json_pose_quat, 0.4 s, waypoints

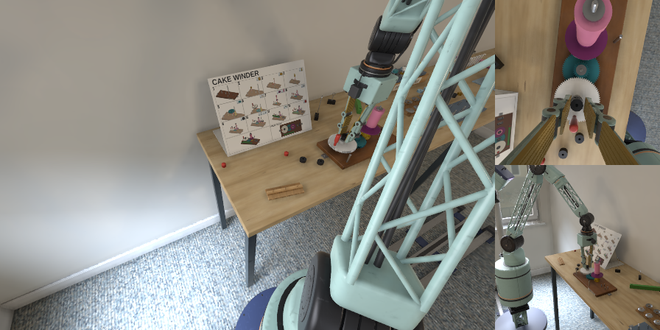R 452 -465 93, 0 0 -100, -100 1 0, 30. Base. Camera 51 174 608, 61 -31 -73, -46 -89 0
{"arm": {"position": [0.452, -0.465, 0.093], "rotation": [0.001, -0.702, 0.712, 0.001], "gripper": 0.030}, "base": [0.000, 0.000, 0.000]}

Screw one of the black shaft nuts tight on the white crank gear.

{"arm": {"position": [0.453, -0.482, 0.095]}}
